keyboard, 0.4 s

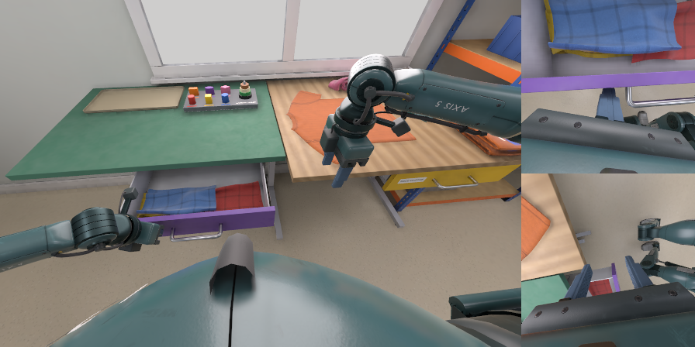R 168 340 306, 0 100 1, 10 1 -99, 60. L -295 533 243, 6 92 38, 99 0 -16, 0. Base. Head -6 49. Camera 1244, 0 75 66, 100 0 0

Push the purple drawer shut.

L> a3 f1 w29 i4 l1
